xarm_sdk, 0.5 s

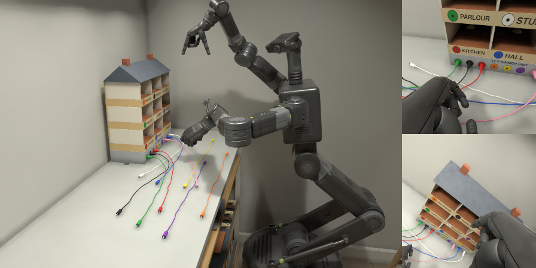R 497 84 497, 0 0 -100, 100 0 0, 72, tips 15 -12 123, 15 106 124, 6 44 74, -10 40 66, -21 39 60. L 511 132 82, 18 -53 -83, -87 -47 11, 11, tips 17 -28 106, 17 -65 108, 6 -43 74, -10 -40 66, -22 -39 60. Base. Camera 156 1629 602, 19 -94 -30, -98 -20 -1
right.set_servo_cartesian([497.3, 83.9, 497.2, -179.7, 0.0, 90.0])
right.set_gripper_position(637)
right.move_thumb(15.1, -12.3, 123.0)
right.move_index(15.3, 105.5, 123.8)
right.move_middle(6.0, 43.8, 74.4)
right.move_ring(-9.7, 40.2, 66.2)
right.move_little(-21.4, 39.2, 59.9)
left.set_servo_cartesian([511.1, 132.0, 81.8, 172.5, -33.6, -57.5])
left.set_gripper_position(96)
left.move_thumb(17.5, -28.3, 106.5)
left.move_index(17.5, -65.1, 107.6)
left.move_middle(6.5, -43.2, 74.1)
left.move_ring(-9.7, -40.2, 66.3)
left.move_little(-21.5, -38.8, 59.6)
base.move(0.0, 0.0, 0.0)

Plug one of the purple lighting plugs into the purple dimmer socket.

right.set_servo_cartesian([497.3, 83.6, 497.3, -179.7, 0.0, 90.0])
right.move_thumb(14.9, -12.0, 123.1)
right.move_index(15.4, 105.6, 124.1)
right.move_middle(5.9, 43.7, 74.9)
right.move_ring(-9.8, 40.4, 66.3)
right.move_little(-21.0, 39.4, 60.4)
left.set_servo_cartesian([443.9, 223.1, 57.5, 179.0, -32.4, -90.0])
left.set_gripper_position(94)
left.move_thumb(17.4, -28.4, 106.5)
left.move_index(17.4, -64.7, 107.6)
left.move_middle(6.4, -43.3, 74.2)
left.move_ring(-9.7, -40.2, 66.5)
left.move_little(-21.1, -39.6, 58.9)
base.move(0.3, 0.0, 0.0)
